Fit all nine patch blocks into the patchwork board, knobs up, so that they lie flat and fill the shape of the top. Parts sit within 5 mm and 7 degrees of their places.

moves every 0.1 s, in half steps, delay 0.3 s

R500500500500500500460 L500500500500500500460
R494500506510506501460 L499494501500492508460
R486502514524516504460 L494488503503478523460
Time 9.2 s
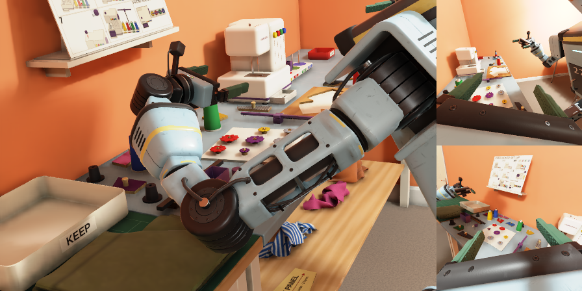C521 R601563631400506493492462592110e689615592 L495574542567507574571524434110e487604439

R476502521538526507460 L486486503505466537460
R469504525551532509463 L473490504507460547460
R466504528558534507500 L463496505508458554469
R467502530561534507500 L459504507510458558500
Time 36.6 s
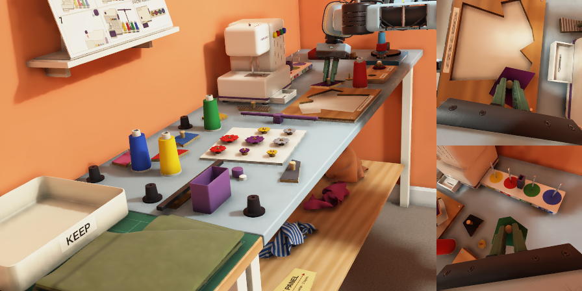C521 R608612797438578489483500598014e717573817 L585629715477591466417500556015e598567658

hold
hold
hold
L501502499
L504504496
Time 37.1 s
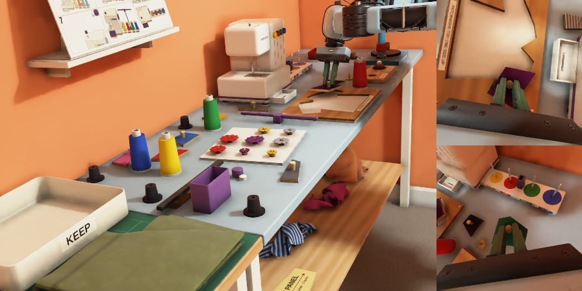C521 R608612797438578489483500598014e717573817 L585630715477591467417500556015e598568658

L507506493
L504506493
L501508496
L500510500
L499510501
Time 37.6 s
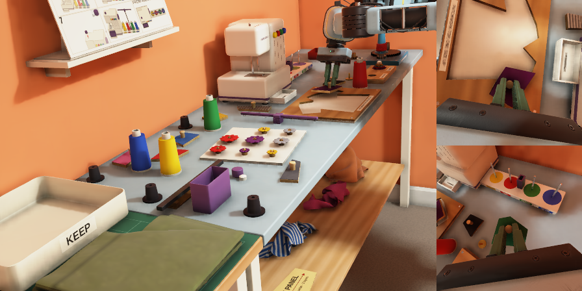C521 R608612797438578489483500598014e717573817 L586632714477591467417500556015e597569657

L500506500
L500504500
L500504500
L503506503
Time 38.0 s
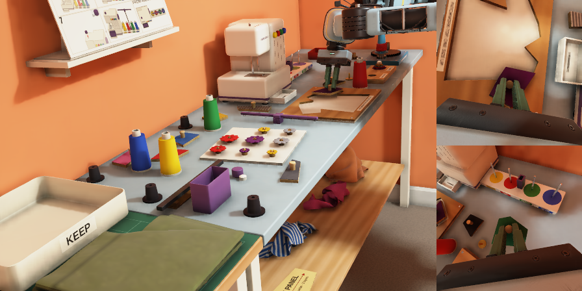C521 R608612797438578489483500598014e717573817 L586634714477591467417500556015e597570657

L506506506500502500500
L507506507
L504506504
L501506501
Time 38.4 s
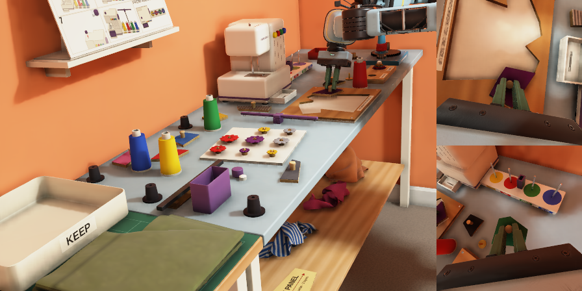C521 R608612797438578489483500598014e717573817 L587635715477591467418500557015e598570658

hold
hold
L501502499500500500522
hold
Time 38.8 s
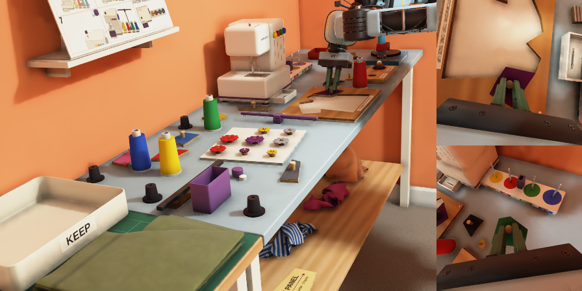C521 R608612797438578489483500598014e717573817 L587636715477591467418500557015e598571658

hold
hold
R499500493500498500500 L499496501
R489498469500490500500 L500482500
R476498439500480500500 L500464500
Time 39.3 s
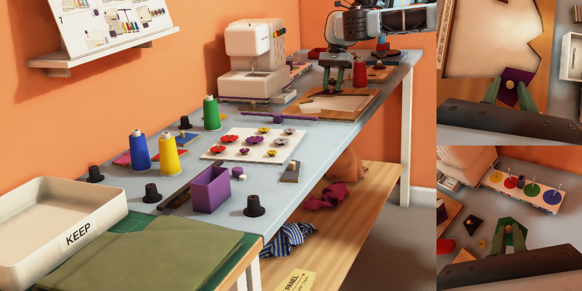C521 R608612797438578489483500598014e717573817 L587636715477591467418500557037e598571658

R467498409500470500500 L497444494500502500500
R460500391500466500500 L492430483499506501500e489442477
R457502382500462500500 L476428450497518503500e478424449
R457504380500462500500 L459438419493528504500e474414419
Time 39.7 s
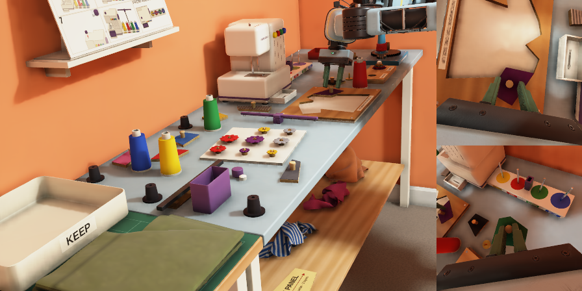C521 R604612788440578483472500596014e710575816 L587630715477591467418500557037e597567657

R455504381500462500500 L453456398491534506500e472430401
R455506381500462500500 L450472392491538506500
R457510382499462501500e413510454 L447484389493540507500
R458512384499462501500 L447490389494538508500
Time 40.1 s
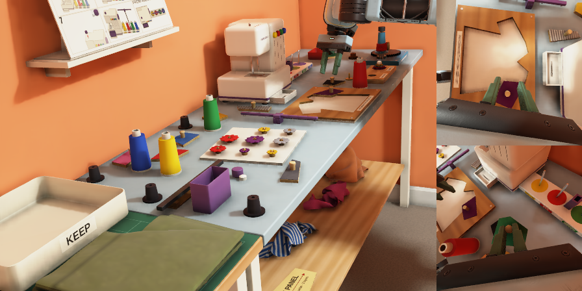C521 R595612762447578466446500584014e691578810 L581616702469590468428499569037e592550641

R458512384500462500500 L448494391494538508500
R458516384500464500500 L448498391494538508500
R458518384501464501500 L448498391496538510500
R461524389501464501500 L451500394496538510500
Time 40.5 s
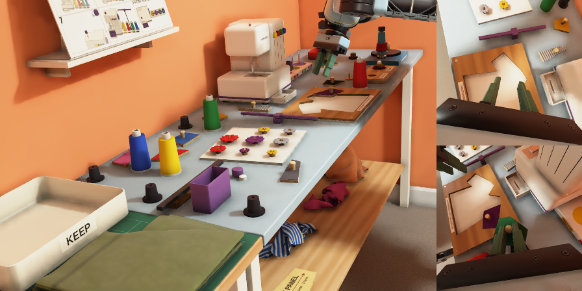C521 R585614736459578452424500565014e671581798 L570613678455586476451499587037e590547613

R467532404500468500500 L454498402497534508500
R474542425499476501500 L459498416497530508500
R485548459499488501500 L469500435499524507500
R494548489500496500500 L478498455499518504500
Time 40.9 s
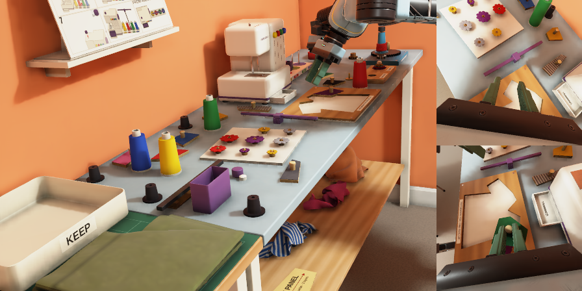C521 R576619712474578443409500541014e655584779 L559613655444582488479500598037e597550584

R500532503 L489498477
R500512503
R500504500
L500500500
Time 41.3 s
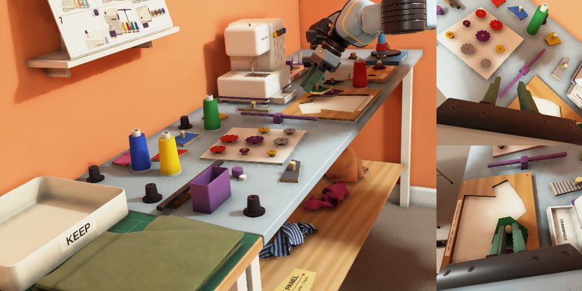C521 R573629704479578441406500533014e652589773 L553612642439579497495500600037e604553570

hold
R500500500
hold
hold
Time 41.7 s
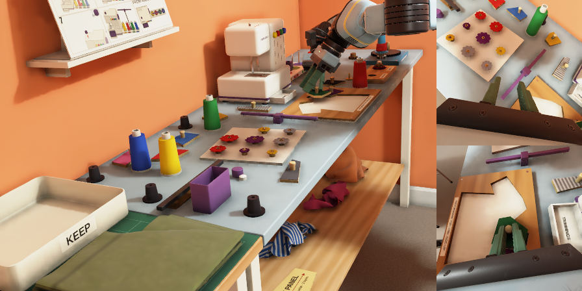C521 R573630704479578441406500533014e652589773 L552612641439579497495500600037e604553570

R501500501
R503500506
R504500510500502500500
R501504507
R500510503
R500512500
R500510500
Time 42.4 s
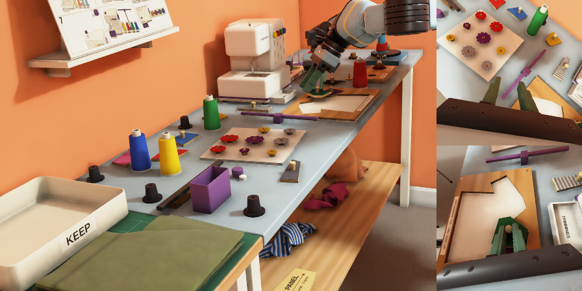C521 R574630705479578441406500534014e653589774 L552612642439579497495500600037e604553570

R500510503
R499510504
R497508506
R497506503
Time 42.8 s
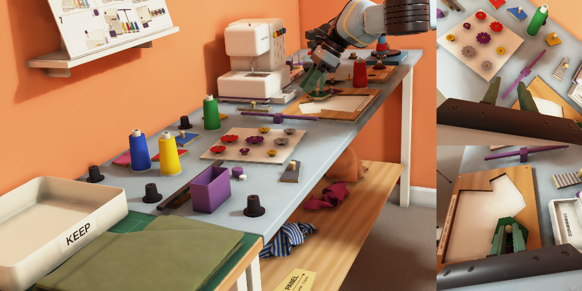C521 R574633705479578441406500534014e653590774 L552612642439579497495500600037e604553570

R500506500
hold
R500502500
hold
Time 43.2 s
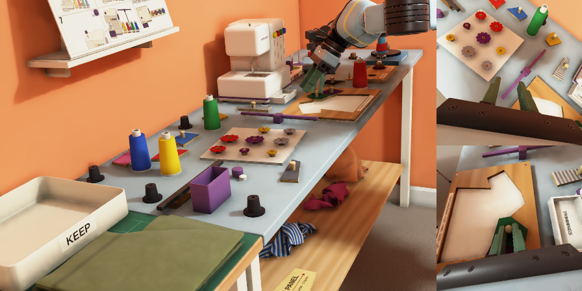C521 R573634706479578441406500534014e653591773 L552612642439579497495500600037e604553570

hold
R500502500500500500522
hold
hold
hold
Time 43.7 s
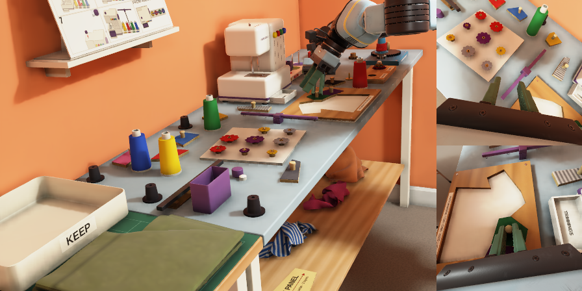C521 R573635706479578441406501534018e653591773 L552612642439579497495500600037e604553570

R500492500
R500478500
R503462506
R510448518500504500500
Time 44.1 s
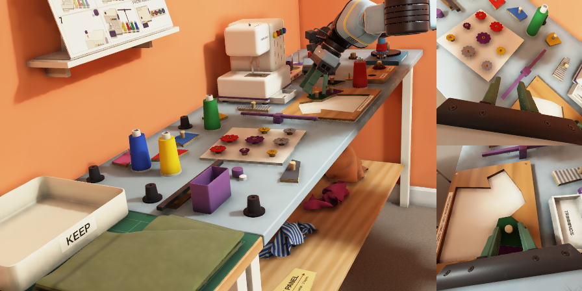C521 R573634706479578441406500534036e653591773 L552612642439579497495500600037e604553570

R521446541500512500500
R539460574500520500500
R553476602500528500500e576482597
R559486613500530500500
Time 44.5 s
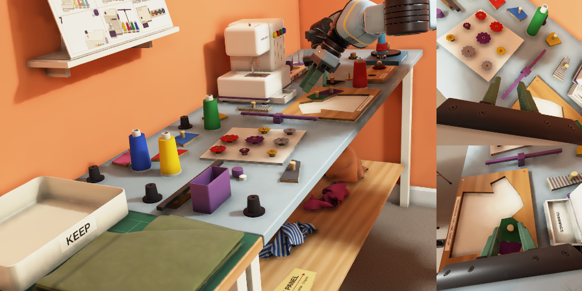C521 R576624710476578442407500538036e656587780 L552612641439579497495500600037e604553570

R560492612500530500500
R559498611499530499500
R556502608499530499500
R553504599500528500500
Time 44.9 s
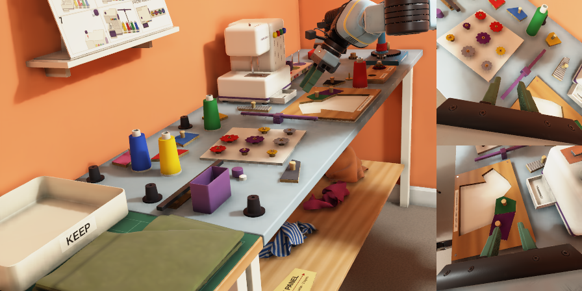C521 R588621734463578449418499558036e675584800 L552612642439579497495500600037e604553570

R543510584500522500500
R527520555500516500500
R511524528501510499500
R501516510
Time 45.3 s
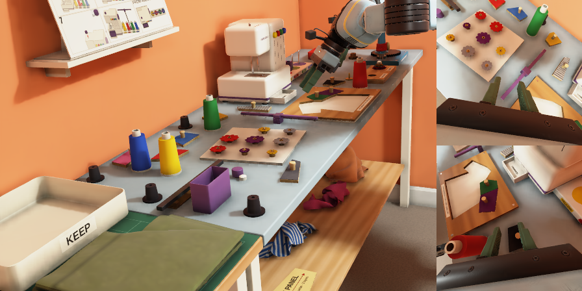C521 R600621755453577457432500573036e695583811 L552612642439579497495500600037e604553570

hold
R499502499
hold
R500502500
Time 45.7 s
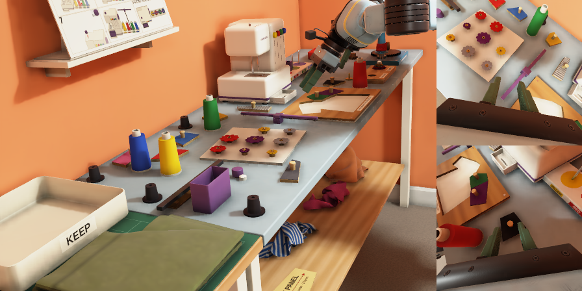C521 R601625759452578460435500576036e698583811 L552612641439579497495500600037e604553570

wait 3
R496514496
R489528491e487506496
R485538487 Le501492499
R483538486
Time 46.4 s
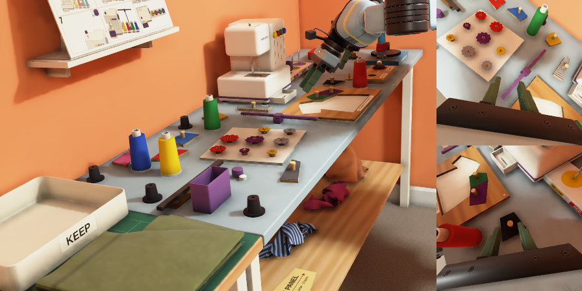C521 R601625759452578460435500576036e698584811 L552612642439579497495500600037e604553570

R487536487
R492526491
R496514496
hold
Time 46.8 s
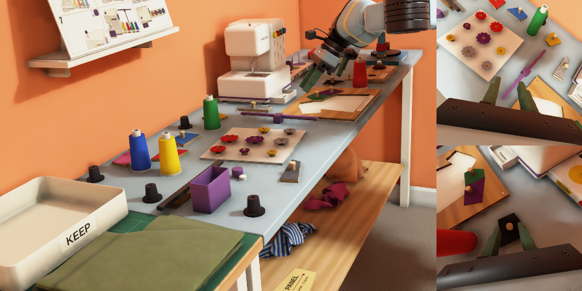C521 R598633756452578460435500576036e694587809 L552612642439579497495500600037e604552570

hold
hold
R500500500500500500464
hold
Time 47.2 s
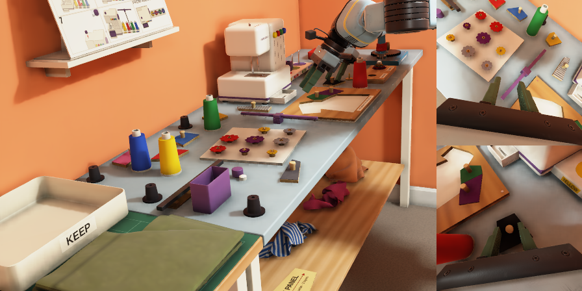C521 R597636755452578460435500576036e693588809 L552612642439579497495500600037e604552570

hold
hold
hold
hold
R500484500
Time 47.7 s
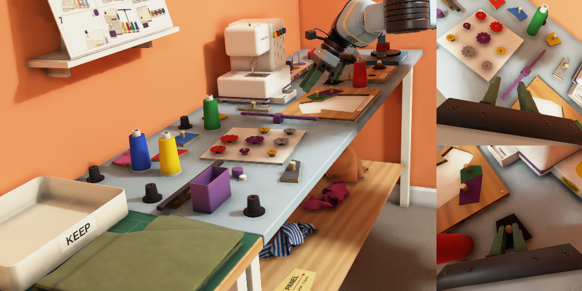C521 R597636755452578460435500576014e693588809 L552612642439579497495500600037e604552570

R500456500
R496432482500498500500
R488422450500496500500
R481434418500494500500
R475458395500494500500e428486467
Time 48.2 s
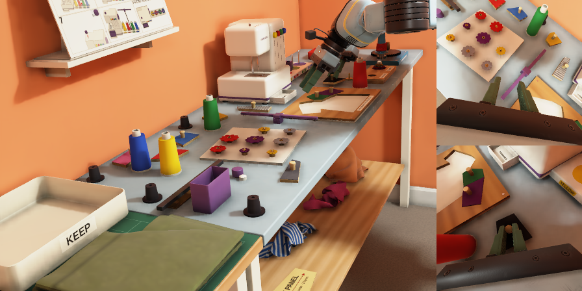C521 R597630755452578460435500576014e692585809 L552612642439579497495500600037e604552570

R472478381499494499500e420492456
R472492378500492500500e418500446
R472500378499492501500e423506439
R474506380499492501500
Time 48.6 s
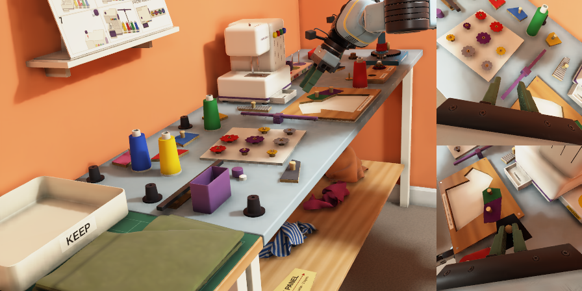C521 R592618736454578458432500573014e677582802 L552612642439579497495500600037e604552570

R474508380500492500500
R472508378500494500500
R474514388500494500500
R478524404499494501500
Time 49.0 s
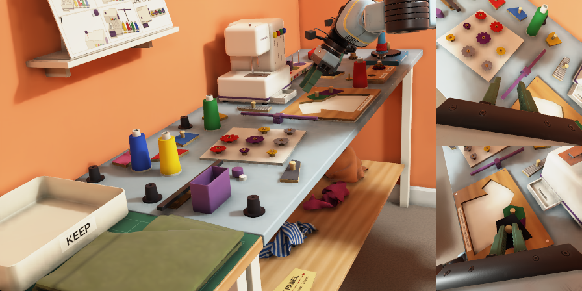C521 R586618709457578455428500569014e661583787 L552612642439579497495500600037e604552570

R485536433499496501500
R495546469
R500540494
R499522501
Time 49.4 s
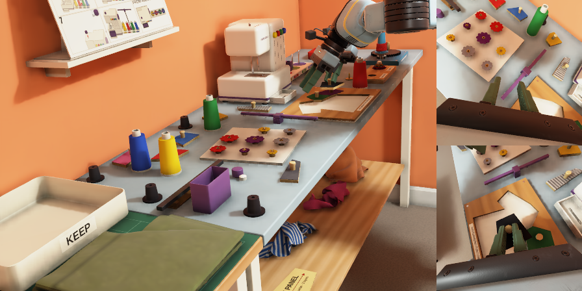C521 R580622686459578452425500566014e651587771 L552612641439579497495500600037e604552570

R500508503
R500504500
hold
hold
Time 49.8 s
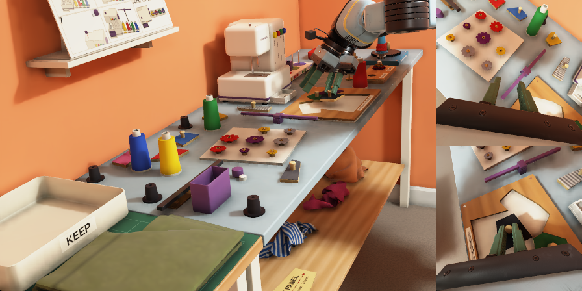C521 R580629685459578452424500566014e651590770 L552612642439579497495500600037e604552570

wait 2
R501502501
R500506503
R500508503
R499510501
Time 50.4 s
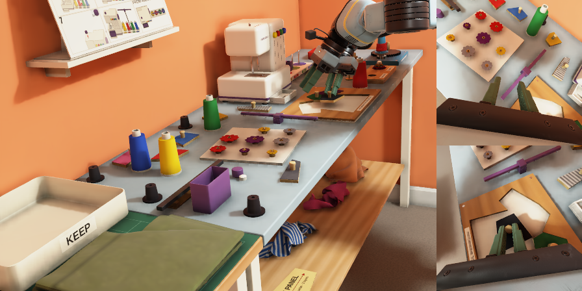C521 R580630685459578452424500566014e651590770 L552612642439579497495500600037e604552570

R500512500
R500510500
R500510500
R500510500
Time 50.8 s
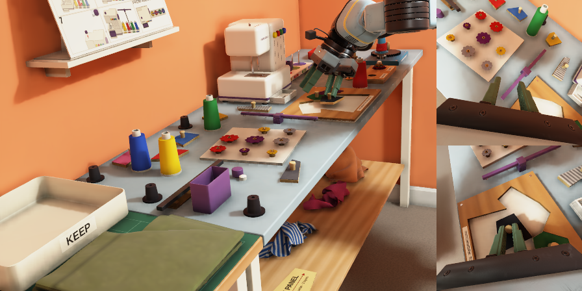C521 R580632685459578452424500566014e652591770 L552612642439579497495500600037e604552570

R500510500e500500500
R499508501e499496501
R499506501
hold
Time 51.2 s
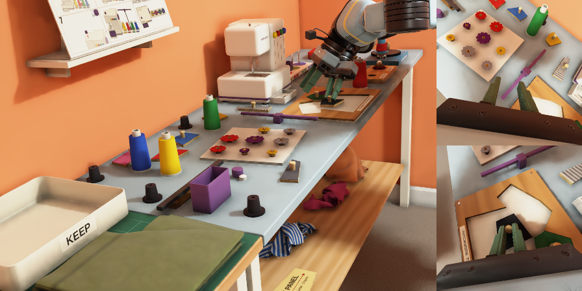C521 R580634685459578452424500566014e652592770 L552612642439579497495500600037e604552570

hold
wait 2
R500502500500500500522
hold
hold
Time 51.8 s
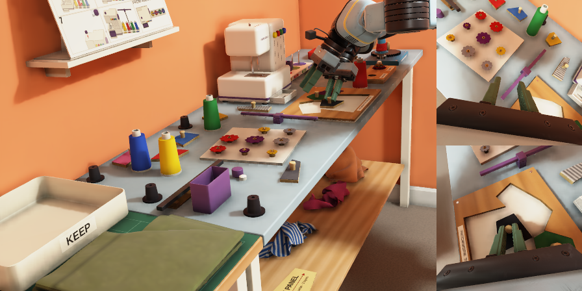C521 R580635685459578452424500566014e652592770 L552612642439579497495500600037e604552570

hold
R500494500 L496496499500502500500
R500482500 L480482489500506500500
R501466504500502500500 L462472476500510500500
